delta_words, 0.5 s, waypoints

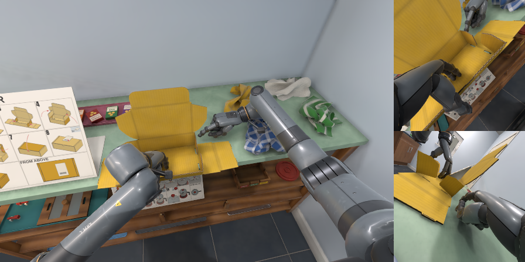R 69 580 512, -44 90 -5, -89 -45 -8, 0, tips 35 77 94, 30 110 120, 6 41 65, -13 37 60. L -121 551 308, 5 99 -11, -8 -11 -99, 77, tips 17 0 124, 28 -94 125, 6 -94 124, -17 -94 121. Base. Camera 1395, 0 73 68, 100 0 0

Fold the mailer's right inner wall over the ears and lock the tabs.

R right 58 up 18 near 58 cw 15 tipright 3 open 1t500500500i500500500m500500500r500500501 L left 1 down 8 tipnear 2 open 5t500500500i500501500m500491501r500500500 B500500500
